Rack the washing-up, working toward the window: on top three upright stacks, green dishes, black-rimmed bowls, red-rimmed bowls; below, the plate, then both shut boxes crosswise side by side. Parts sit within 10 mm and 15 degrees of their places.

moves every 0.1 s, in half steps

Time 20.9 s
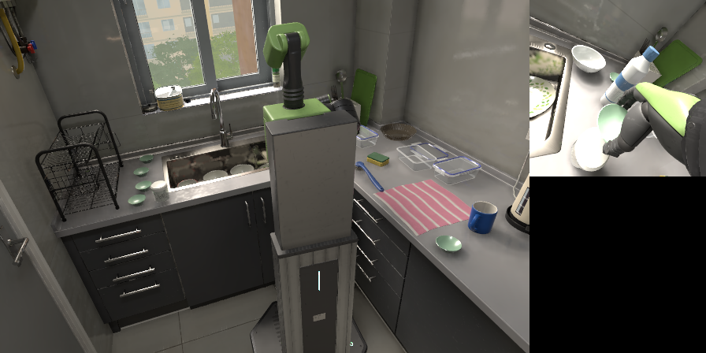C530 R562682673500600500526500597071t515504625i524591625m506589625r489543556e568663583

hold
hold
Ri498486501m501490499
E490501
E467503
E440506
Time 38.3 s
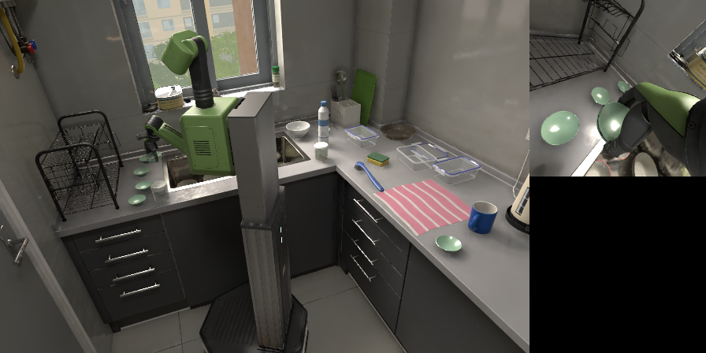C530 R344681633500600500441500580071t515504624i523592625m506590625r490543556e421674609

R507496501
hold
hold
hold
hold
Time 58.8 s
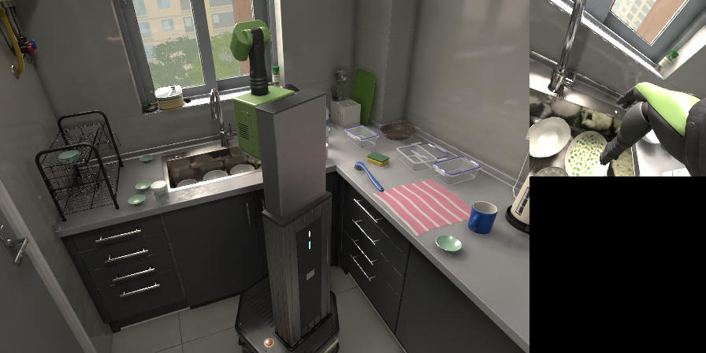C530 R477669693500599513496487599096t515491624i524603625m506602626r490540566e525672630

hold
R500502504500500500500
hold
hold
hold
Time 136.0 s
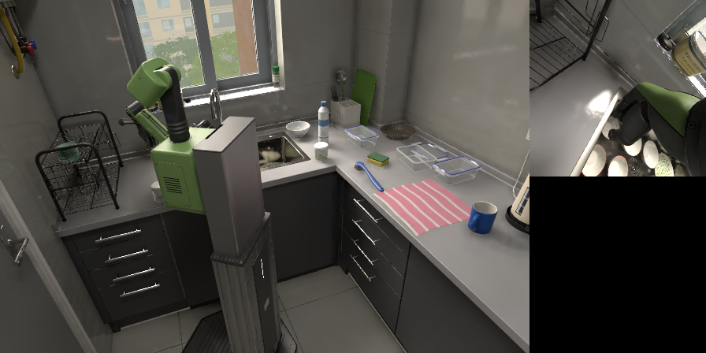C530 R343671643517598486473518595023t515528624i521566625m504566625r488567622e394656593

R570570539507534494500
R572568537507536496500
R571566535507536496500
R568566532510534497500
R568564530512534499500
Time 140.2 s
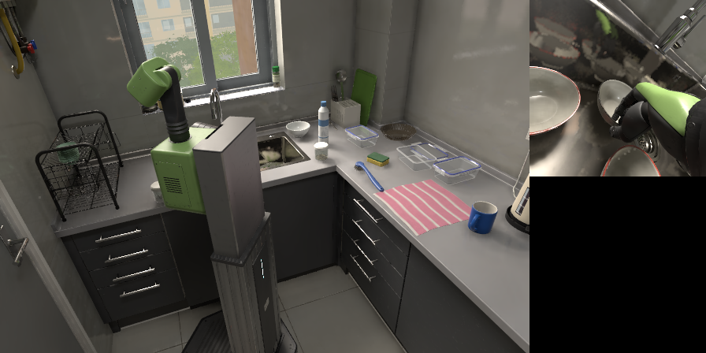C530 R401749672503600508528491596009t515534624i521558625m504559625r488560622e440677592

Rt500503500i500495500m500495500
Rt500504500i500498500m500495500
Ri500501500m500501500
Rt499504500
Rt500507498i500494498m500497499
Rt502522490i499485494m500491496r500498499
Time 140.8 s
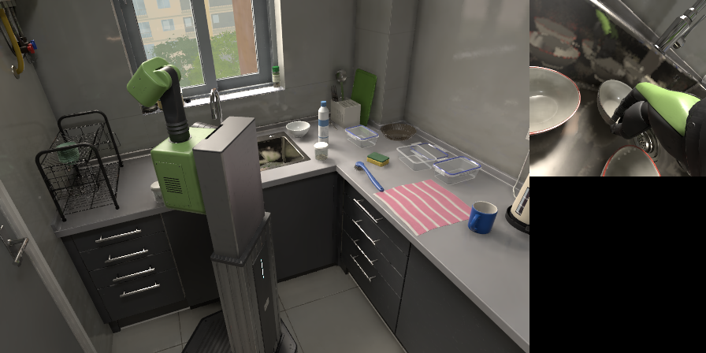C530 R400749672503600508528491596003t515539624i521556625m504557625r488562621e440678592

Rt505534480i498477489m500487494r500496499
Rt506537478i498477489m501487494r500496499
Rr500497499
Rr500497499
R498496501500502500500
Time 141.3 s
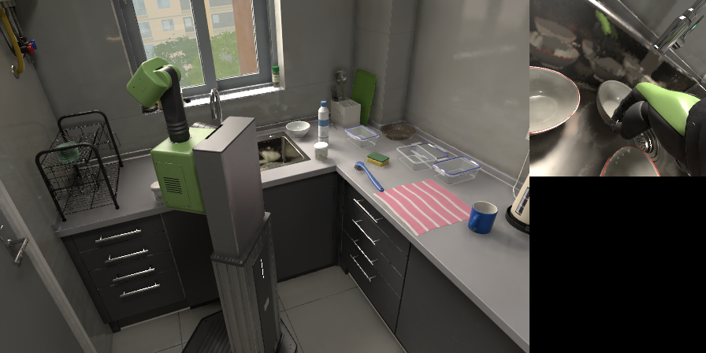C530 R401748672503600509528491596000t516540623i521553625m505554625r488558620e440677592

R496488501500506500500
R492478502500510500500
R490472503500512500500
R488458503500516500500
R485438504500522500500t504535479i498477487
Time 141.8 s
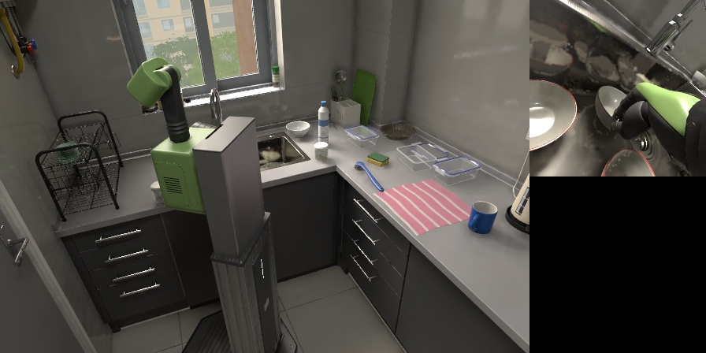C530 R399742673503600509537491593000t516542623i521554625m505554625r488558620e439676593

R481416505502522499500
R478402502506514498500t504533481i498475487m499487493r501497499
R479394499509502496500t503530482i499472485m500487492
R481392492511494493500
R482392488513488493500
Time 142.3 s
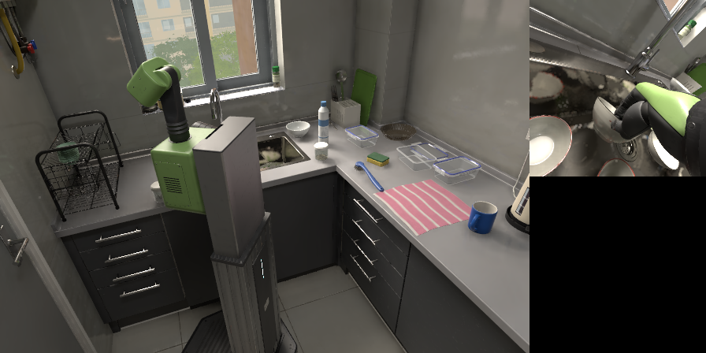C530 R394717673506599514544485588000t518544622i520555626m507554625r488557620e439671598

R479396485513486494500t501529483i499473486m498486492
R479396483513484494500
R477396485513484494500
R477396485513482494500
R477396485513482494500
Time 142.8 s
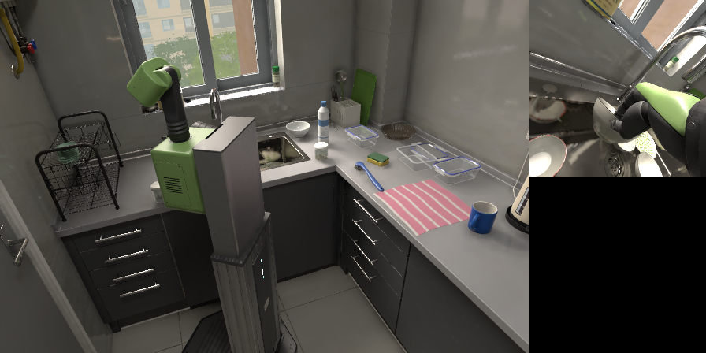C530 R388689670508596527530472591000t518544622i520555626m507554625r489556620e443664603

R477396485514482496500
R478398487514482496500t500529484
R478398487514482496500
R480396487514482498500
R482396486516482498500
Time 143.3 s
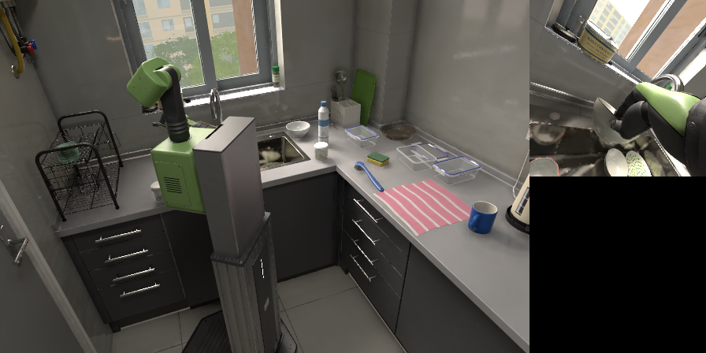C530 R381662667506592540514460591000t518544622i520555626m507554625r489556620e442656608

R482394488516482498500
R482396488514484498500t499529484r500497499
R482396488515484500500
R484396488516482500500
R484396488516482500500
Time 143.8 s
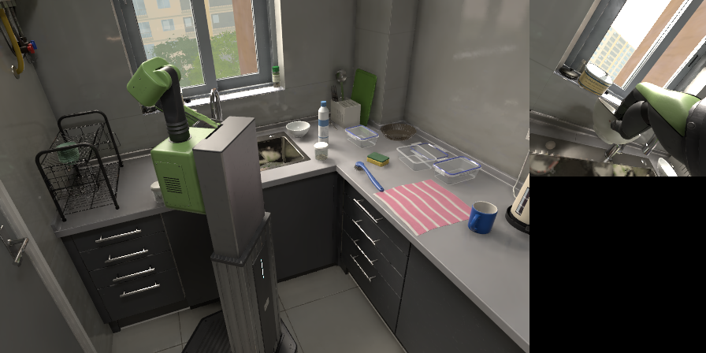C530 R376634664499585552499448585000t518543622i520555626m507554625r488556620e438649611

R487396489515482500500
R487396489515484502500t498528484m498486491
R487396491515484502500
R487396491517482502500
R489400490515484502500
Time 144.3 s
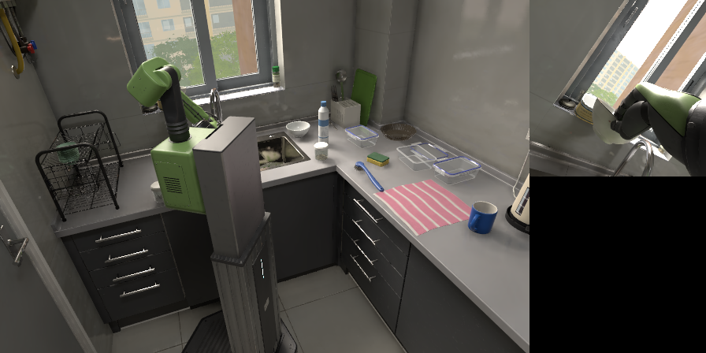C530 R372606662489578562487437577000t518543622i521554625m509553625r488556620e427642613

R491404490515486502500t497529484i498474486m496485490
R492420492513488503500
R495442495509492502500
R497466497507494502500m498486491
R499486498504498501500
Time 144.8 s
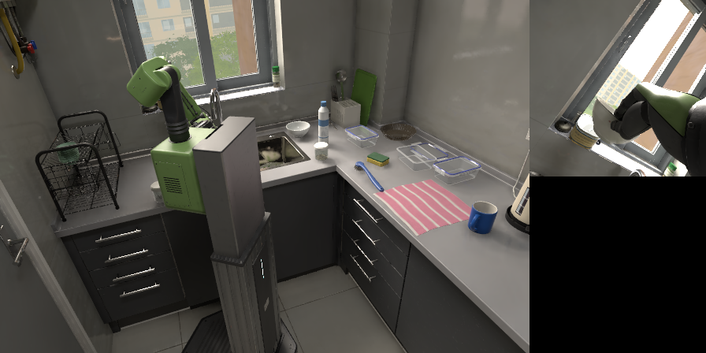C530 R370588661481572566480431570000t518543622i521554625m507553625r488556620e418635612

hold
Rt496528485m497485490r500497499
hold
hold
Rm502489494
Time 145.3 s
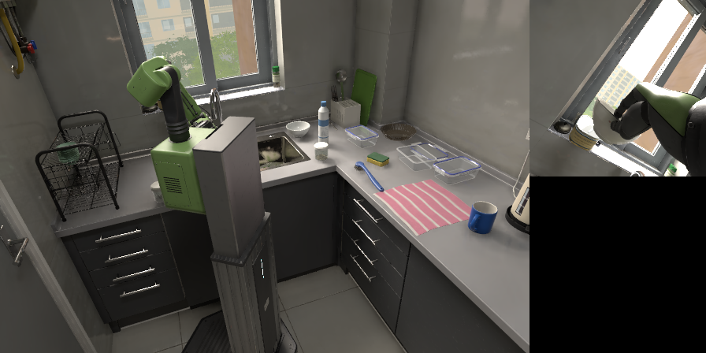C530 R370588661481572567480431569000t518542622i521554625m502553624r488555620e418635612

hold
R501498498
Rt495528485m500487492r500497499
hold
hold
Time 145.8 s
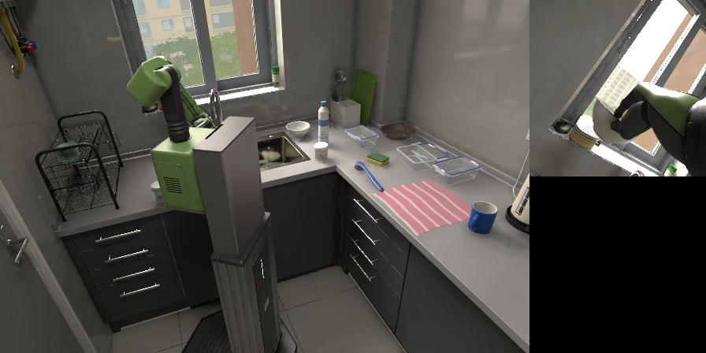C530 R370588661481572567480431569000t517542622i521554625m501553624r488555620e418635613

R512498499504504499500m504490495r501496499
R523498502504506499500
R541498506505512497500m502488493
R554498508505516495500
R561498511506518492500
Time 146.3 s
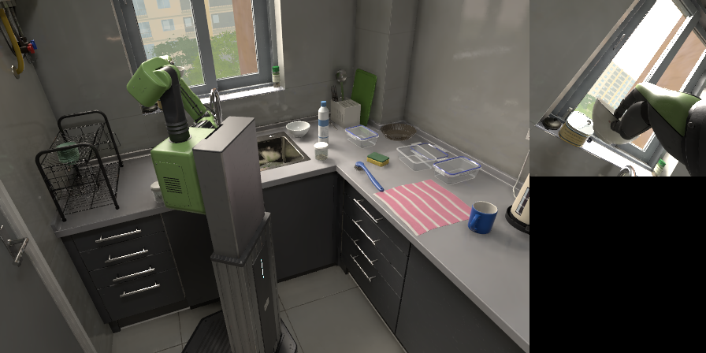C530 R378588663488571570484429569000t517542622i521554625m501552624r488554620e425634614

R559500511506518492500
R546500509504514493500
R530498504503510495500
R515498500501506498500t495529484i498473485r500496498
R506498498
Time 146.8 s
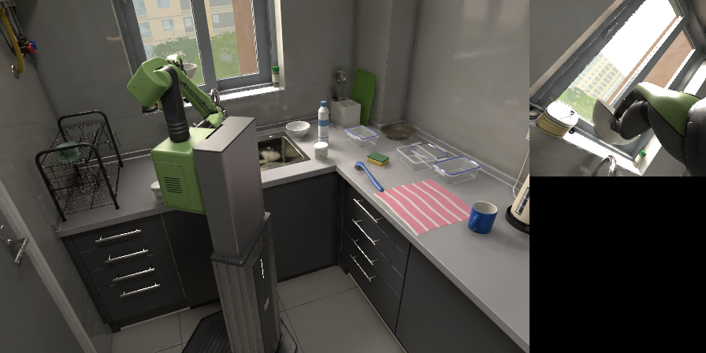C530 R389588665500569572488428569000t517542622i521554625m501552624r488554620e435632616

hold
hold
B501500503
B502500511
B504500524
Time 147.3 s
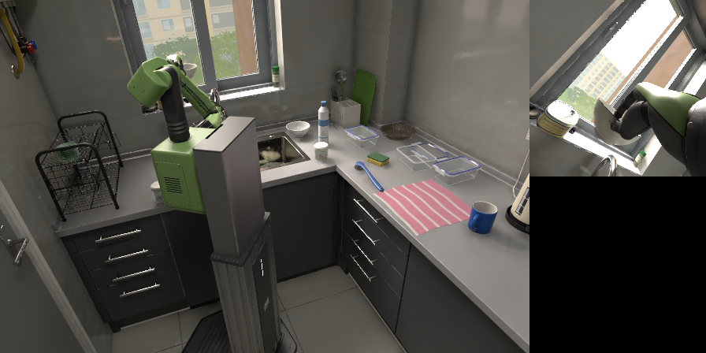C530 R387588665499569572488428569000t517542622i520554625m501552624r488553620e434632616

R495498497 B506500539
B507500551
R493500497502500500500 B509501561
R497498496 B510501569
B511501576
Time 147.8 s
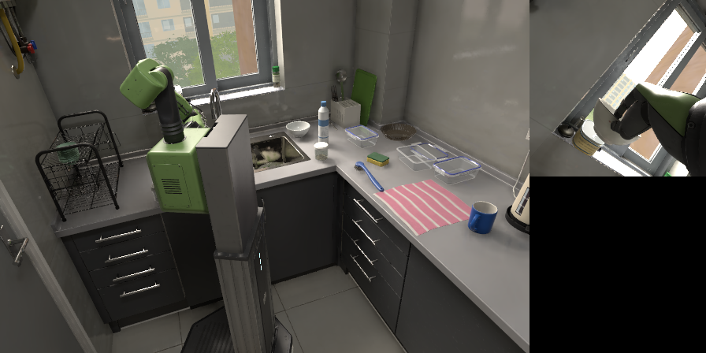C530 R352588653486569571475428565000t517542622i520554625m501552624r488553620e407632613

B512501581
B513501583
B513501584
R500498496t494529484m504488493r501496498 B512501581
B512501576
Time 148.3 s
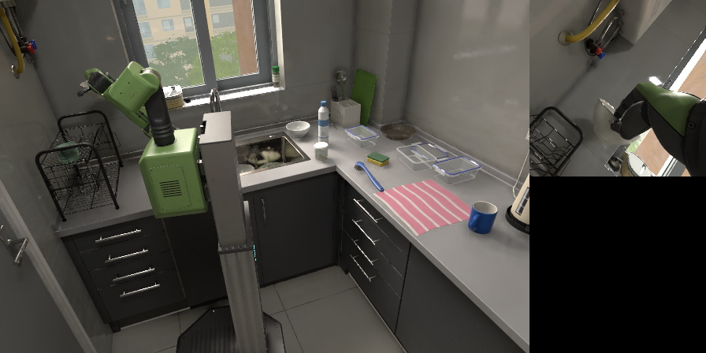C530 R302588622467569564458428556000t517542622i520554625m504552624r488554620e366632600

R503496497502500500500 B511501569
Rm497489494 B509501560
R503496499 B507500549
B506500537
B505500524
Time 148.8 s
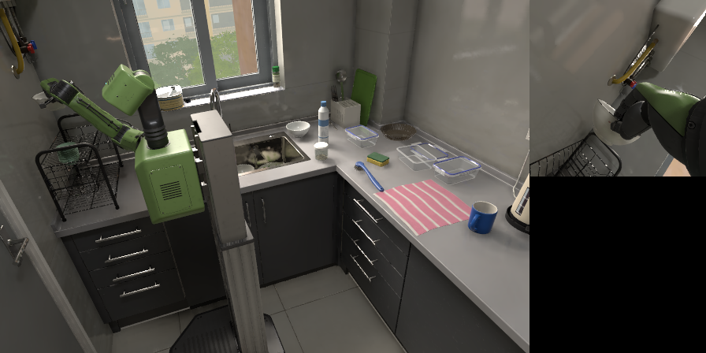C530 R273588593454569556447428546000t517542622i520554625m505553625r488554620e341632584

R504498502 B502500511
R504498502 B495500506
B485500509
R508494502 B473500517
R509494500 B461500523
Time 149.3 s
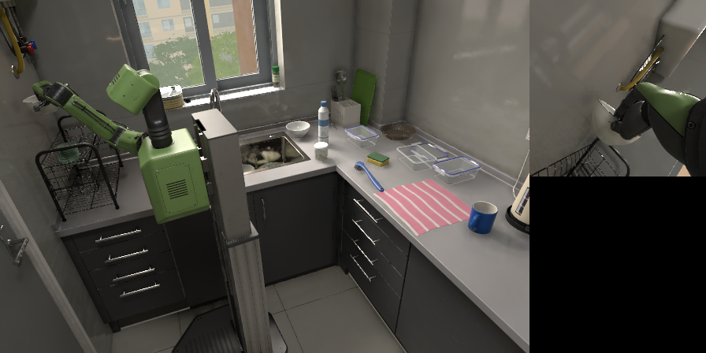C530 R271588585451569553445428542000t517542622i520554625m505553625r488554620e340632581

B451499531
R507496499 B443499539
B438498545
B435498548
B434498550
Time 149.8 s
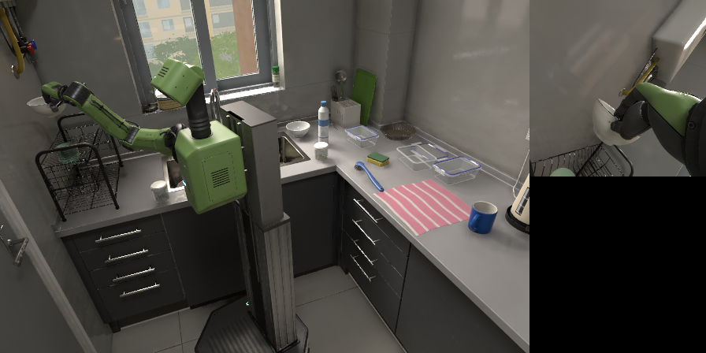C530 R287588573443569545439428533000t517542622i520554625m505552625r488554620e354632579

B436498549
B440498547
B447498542
B455499535
B465499527
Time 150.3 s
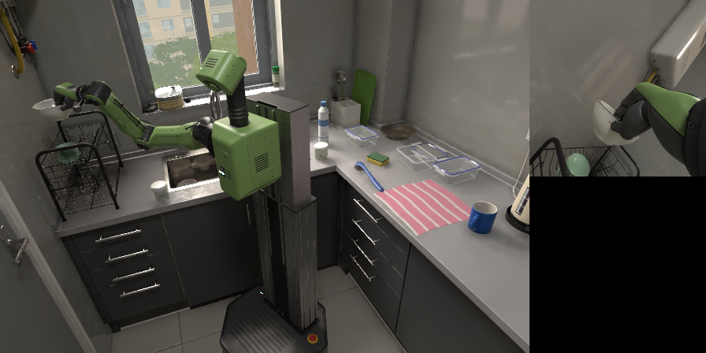C530 R303588563437569535434428523000t517542622i520554625m505552625r488554620e368632579

Rm500488493 B476500518
R499500499 B489500509
R497500500 B497500499
B498500487
B496500472
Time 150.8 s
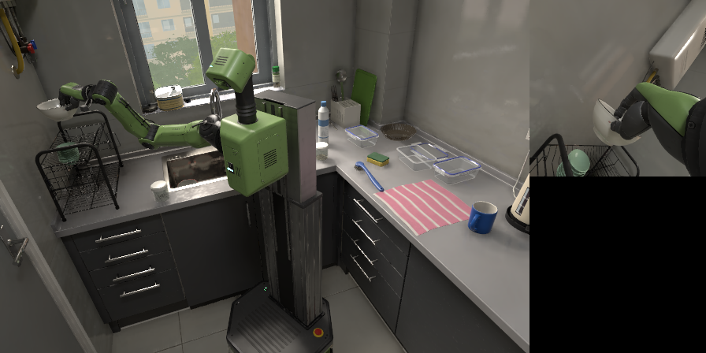C530 R306588564437569535434428522000t517542622i520554625m501552624r488553620e372632582

B493500458
R508494509 B491501445
R504496504500500500500 B489501436
Rt494530483m504488492 B488501429
R503498500 B487501426
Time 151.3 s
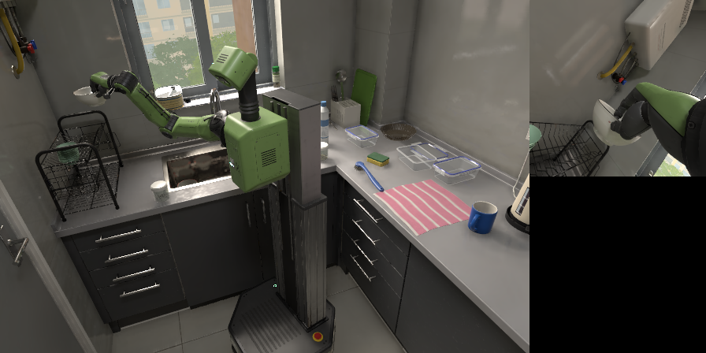C530 R323588604446570547440429536000t517542622i520554625m501552624r488553620e390632607

B487501424
R504496500501500503500 B488501426
B489501431
R502498496502500501500 B490501439
B491501449
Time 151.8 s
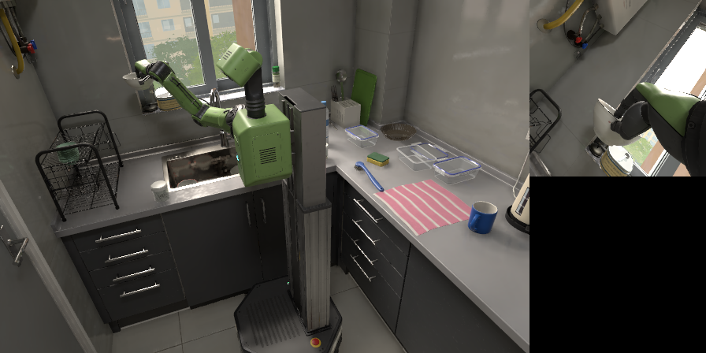C530 R355588649459569559452429550000t517542622i520554625m502551624r488553620e421632634

R501498496 B493500462
R499498496 B495500476
B498500489
R496500493
hold
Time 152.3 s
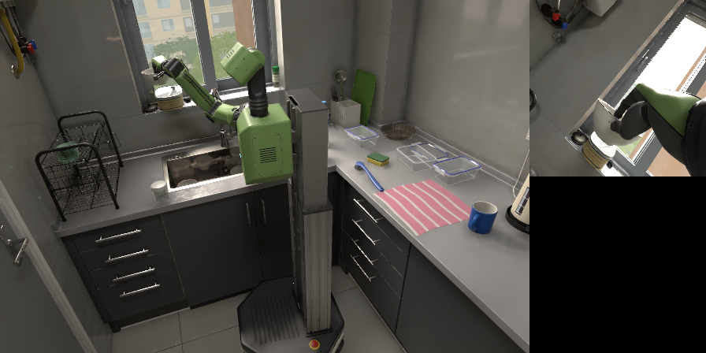C530 R367588660464569563456428554000t517542622i520554625m502551624r488553620e432632640

hold
R504496501502500501500
hold
R501498498
hold
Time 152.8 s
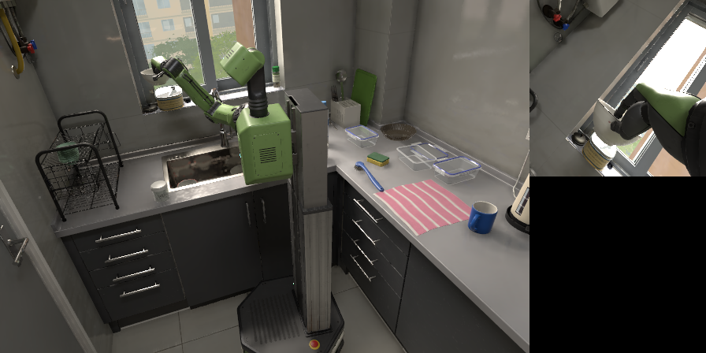C530 R367588660464569563455428554000t517542622i520554625m502551624r488553620e431632640

hold
hold
R492500492502496501500
R476506481502492501500t494531483m503487492
R456514470500484500500
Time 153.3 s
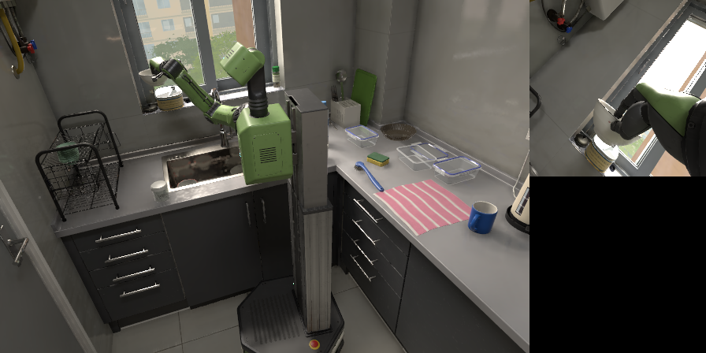C530 R364589658462569562454428552000t517542622i520554625m503552624r488553620e430633639

R438520461500480500500m502489494
R427524456502476501500i498473485m498493496
R422526452502474501500
R420526452501474502500
R418524451501474502500i498474485m500490494
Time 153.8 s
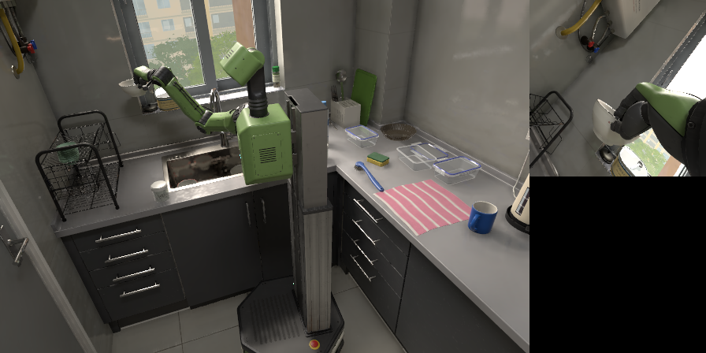C530 R344596647450569552443429541000t517542623i521554625m505553625r488554620e420641629

R418524451502476501500
R418526451500476500500
R418528451499478502500
R417526453501480502500m498491495
R417526453501480502500
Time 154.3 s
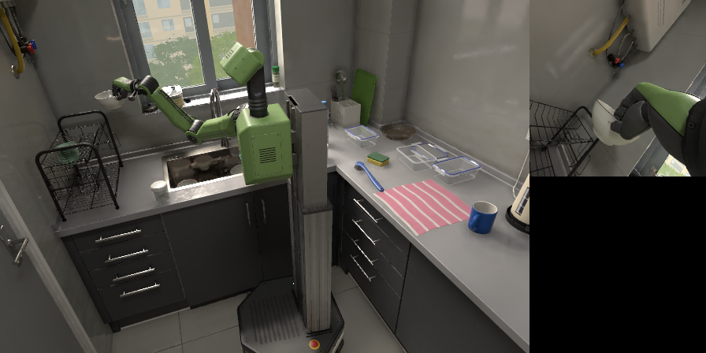C530 R321604634441570540436429529000t517542623i521554625m506553625r488554620e410646615

R417528453501482502500
R417528453499482502500m501489493
R419530454499484502500
R421532454501484502500
R421536454501484502500m499490494r500495497
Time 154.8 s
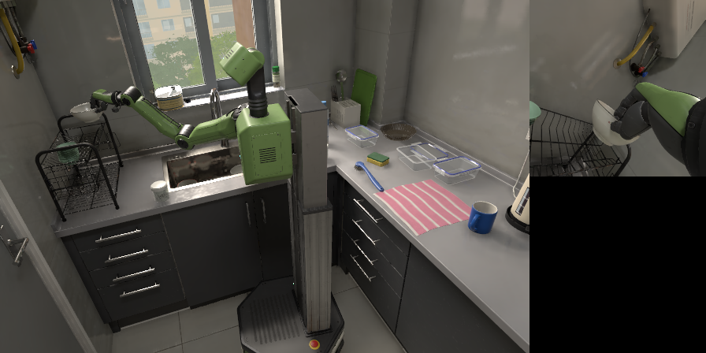C530 R298613621435570529432429518000t517542623i521553625m506552624r488554620e402645601

R423540456501486502500
R426546458500488500500
R439552465500490500500m502488493
R452556471501492502500
R471550484m500490494
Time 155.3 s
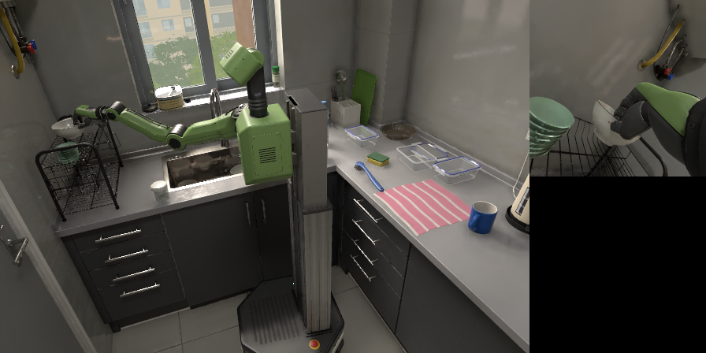C530 R280626610432570522430429510000t517541623i521553625m509552624r488554619e396640591

R488534493499498502500i498475486m496494497
R498516499m497493496
Rm499490494
R502498499501500502500
hold
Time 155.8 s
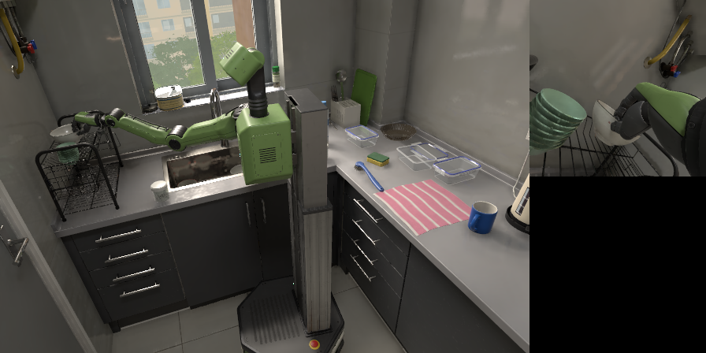C530 R278631609432570521430429510000t517541623i521553625m505552624r488554620e397640590

hold
R502496501499500504500
R502496501498500508500
hold
hold
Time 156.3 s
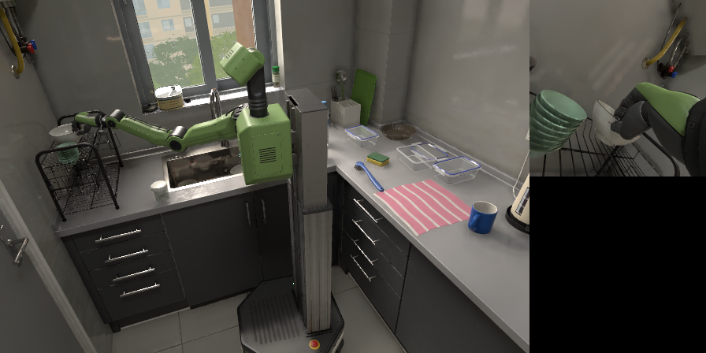C530 R278632609430568520432427510000t517541623i520553625m505552624r488554620e397642590

hold
hold
hold
R500494500
hold
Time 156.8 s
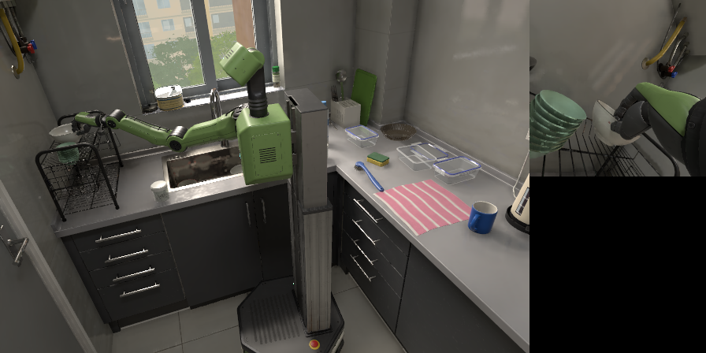C530 R278631609430568520432427510000t517541623i520553625m505552624r488554620e397641590

hold
hold
R504510499
R504522499
R504534501499500502500
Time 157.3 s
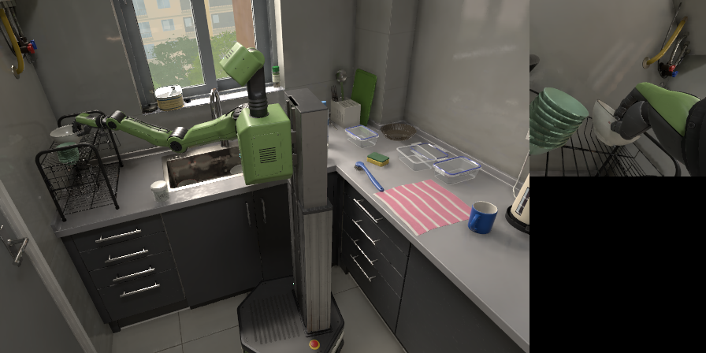C530 R278634609430568520432427510000t517541623i520553625m505552624r488554620e397643590

R502538501
R502534501
R502522499
R502516499500500500500
R502512501
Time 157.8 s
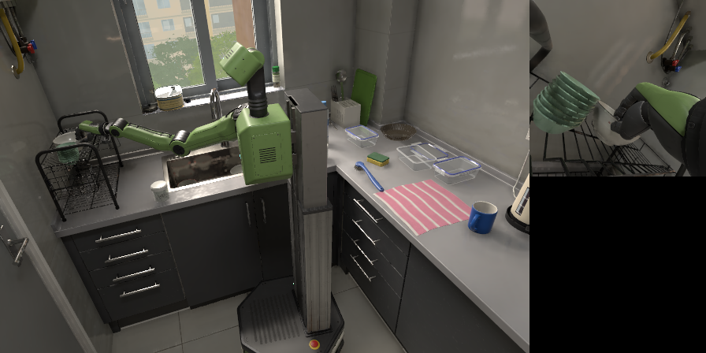C530 R278642609430568519432427510000t517541623i520553625m505552624r488554620e399647591

R502506501
R502502501
hold
hold
hold
hold
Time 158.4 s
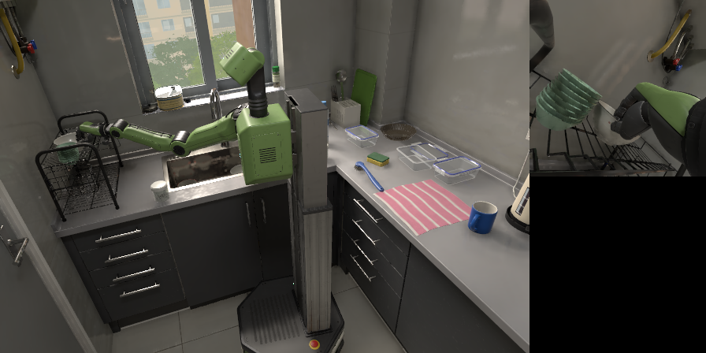C530 R278643609430568519432427511000t517541623i520553625m505552624r488554620e399647591

R502500501
hold
hold
hold
R500500500t496517493i499486494m500494497r501497499
Rt500499500i500499500m500499500r500499500
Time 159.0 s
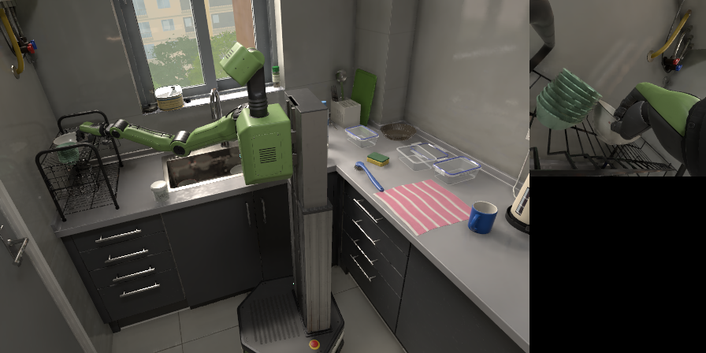C530 R278643609430568519432427510000t517541623i520554625m505553625r488554620e399647591

Rt500499500i500501500m500502500r500502500
Rt500497500i501502500m500503500r500503500
Rt499497499i500503499m500504499r500504500
Rt499492500i500508499m500509499r500506500
Rt499490501i501510499m500509500r500510501
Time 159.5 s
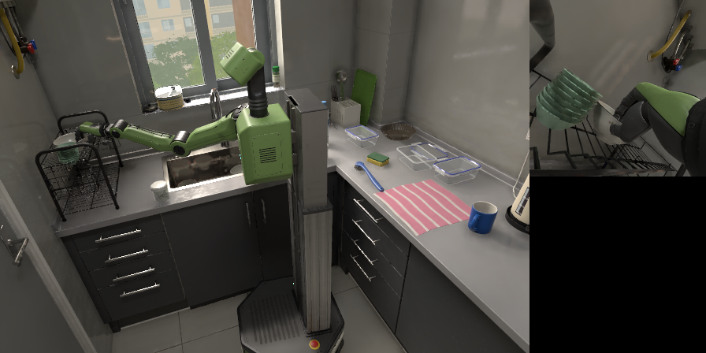C530 R278643609429568519432427510008t517536623i520559625m505559624r488559620e399647591

Rt499493502i501509500r500507501
Ri501503501r500503501
hold
Ri500498500m499501501
hold
R501492498
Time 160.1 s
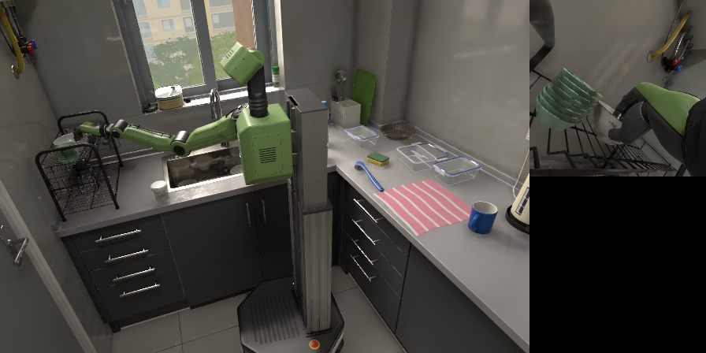C530 R278643609429568519432427510022t516529625i521565625m504566625r488566621e399647591

R503476497
R509454496
R516436494501502498500
R529438501499504498500
R546460512497506497500
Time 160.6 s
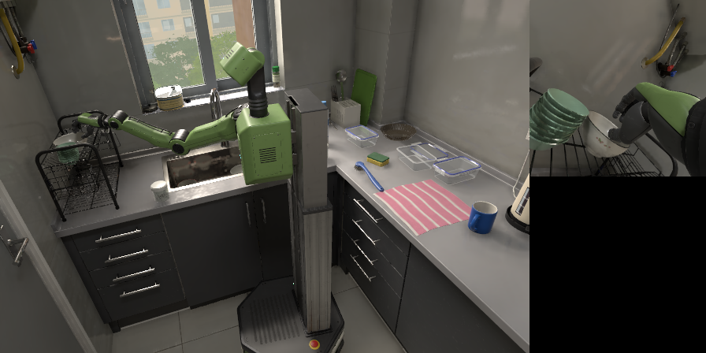C530 R282631609430569520432428512022t516529625i521565625m504566626r488566621e399646591

R561496527493510494500
R571524538491512494500
R575546543491514494500
R575558543491514494500
R572562542493514494500
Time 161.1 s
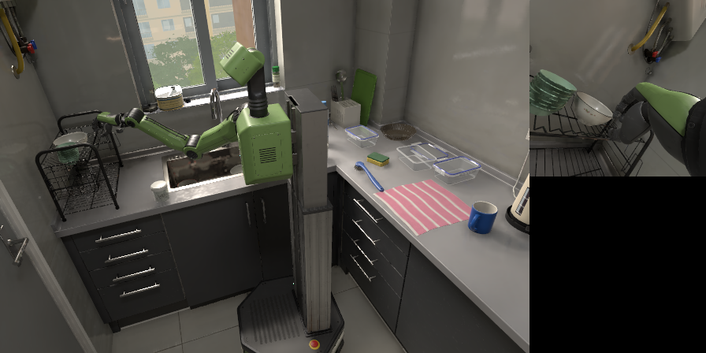C530 R301638618436574523430432524022t516529625i521565625m504566626r488566621e411659604

R567566543493514494500
R565570542494512492500
R564572540496512493500
R562572539496512493500
R562572539496512493500
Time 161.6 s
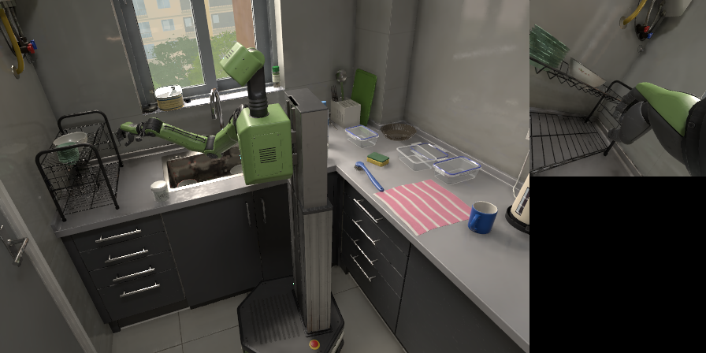C530 R319657630444578526430438536022t516529625i521565625m504566626r488566621e429667619

R562574537496510493500
R563574536496510493500
R561574535496510491500
R561576535496510491500
R561576535494508490500
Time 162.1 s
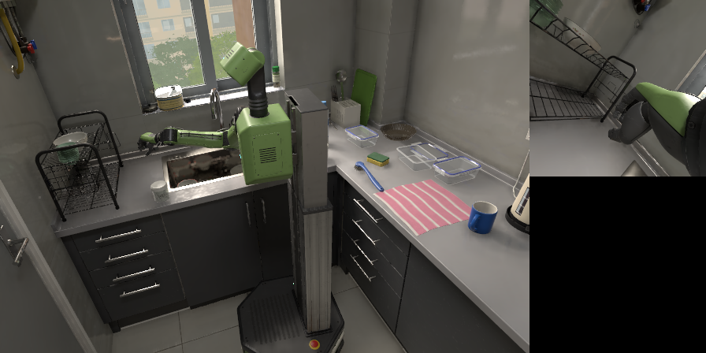C530 R336677640452583527429445544022t516529625i521565625m504566626r488566621e448665633

R563574534495508488500
R566574532495508488500
R566574532495508488500
R566574532495508488500
R568572533495508488500
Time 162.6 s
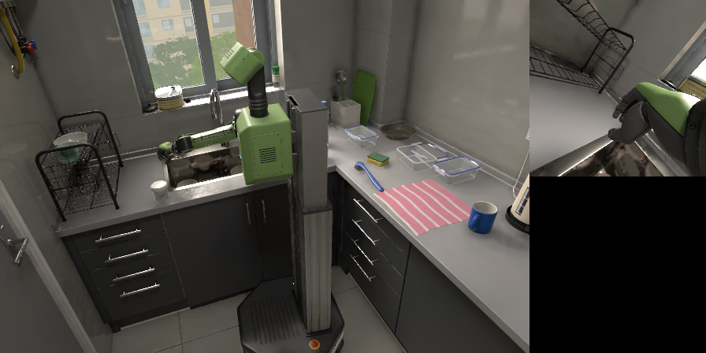C530 R354696649462589526428454552022t516529625i521565625m504566626r488566621e462656643

R570572531493508488500
R573570530493508488500
R575568530493508488500
R577566531491508487500
R579566529491508487500
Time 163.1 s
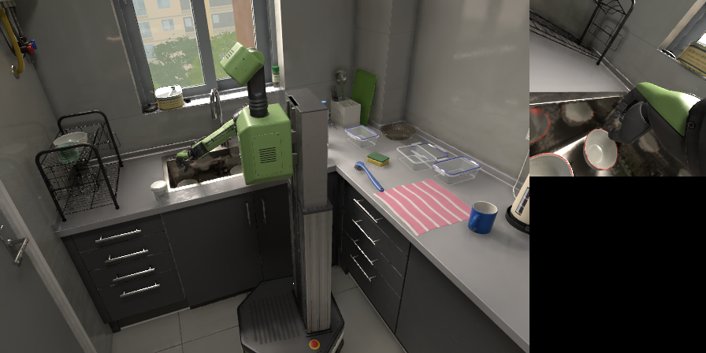C530 R373715658474594522428466560022t516529625i521565625m504566626r488566621e468644649

R582564528489508487500
R583560529489508487500
R585558531487508486500
R583554529487508486500
R582548528487508486500
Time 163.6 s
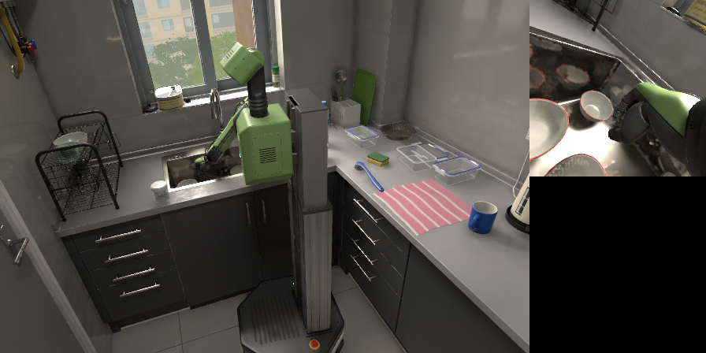C530 R395731666487598513429482568022t516529625i521565625m504566626r488566621e470635652

R569538523489508489500
R550526515492506492500
R531514508495502495500
hold
hold
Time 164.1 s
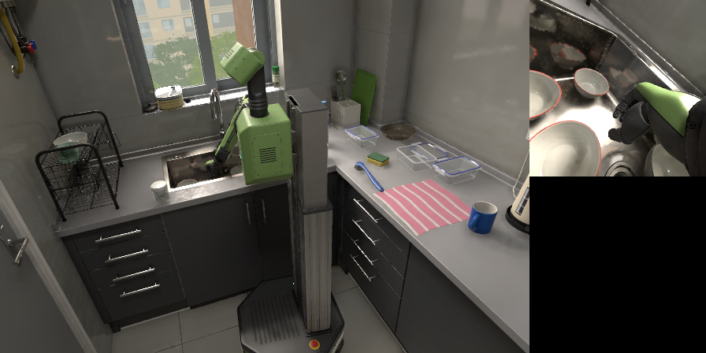C530 R407737669494600506431491572022t516529625i521565625m504566626r488566621e470632653

R500498500
hold
R500494500e498494499
R500484500e498484499
R500470500500500500500e500470500
